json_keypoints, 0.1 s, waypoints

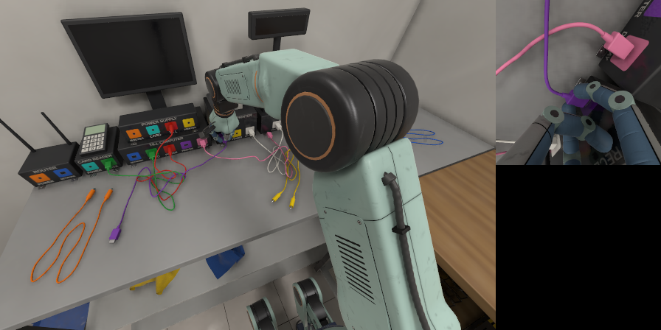R 638 67 44, 34 -1 -94, 94 1 34, 22, tips 0 27 100, 15 -6 143, -13 -7 143. Base. Head -21 47. Camera 88 182 491, 64 -24 -73, -35 -94 0
{"arm": {"points": [597.7, 68.7, 157.2, 618.2, 67.1, 37.1, 658.1, 67.7, 51.4], "thumb": [0.0, 26.9, 100.3], "index": [14.9, -6.2, 143.5], "middle": [-12.8, -7.0, 142.7]}, "base": [0.0, 0.0, 0.000], "head": [-0.360, 0.820]}

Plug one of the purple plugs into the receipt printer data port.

{"arm": {"points": [603.4, 65.6, 154.9, 632.7, 64.0, 37.7, 657.9, 64.4, 47.1], "thumb": [0.0, 26.2, 97.2], "index": [-10.8, -2.5, 132.7], "middle": [10.0, -1.1, 133.1]}, "base": [0.1, -0.6, 0.001], "head": [-0.349, 0.820]}
